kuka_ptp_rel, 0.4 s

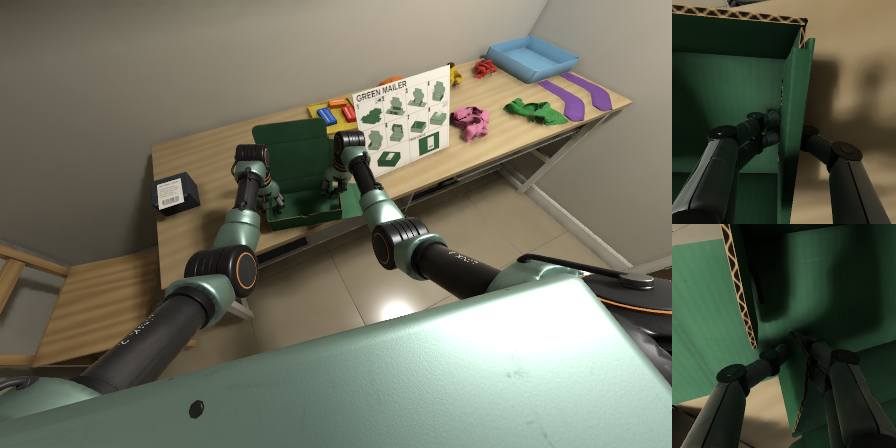R joints 39 -7 57 5 -90 -76, 639 -126 24, 11 20 -97, 15 97 21, 0, tips 0 -1 143, 12 15 149, -12 10 147. L joints 43 -16 49 -14 -95 -81, 612 97 21, -2 4 -100, 2 100 4, 5, tips 0 12 145, 12 -10 145, -12 -10 143. Torso joints 703. Base. Camera 121 -16 670, 51 -12 -85, -23 -97 0

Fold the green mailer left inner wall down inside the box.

R: PTP_REL {A1 -0.05, A2 -0.01, A3 0.10, A4 -0.02, A5 -0.03, A6 0.00}
L: PTP_REL {A1 -0.05, A2 0.10, A3 0.17, A4 0.35, A5 -0.10, A6 -0.01}
L: GRIP(19.7)
L: SET_thumb({thumb_x 0.0, thumb_y 13.4, thumb_z 1.0})
L: SET_index({index_x 0.0, index_y -10.1, index_z 1.2})
L: SET_middle({middle_x 0.0, middle_y -9.0, middle_z 1.2})
